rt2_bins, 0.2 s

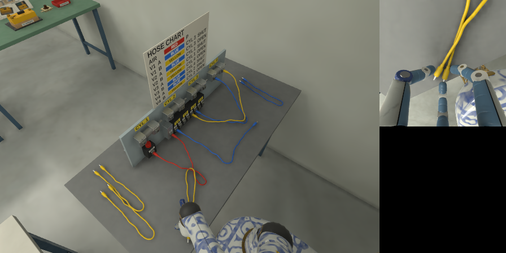R 325 125 37, 0 0 -100, -87 -49 0, 36, tips 0 -26 146, 23 13 147, -23 13 146. Base. Camera 190 300 1042, 38 -48 -79, -79 -62 0

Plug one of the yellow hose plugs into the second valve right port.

0 131 132 124 128 128 131 190 128 128 128 128 128 128 128 128 128 128 128 128
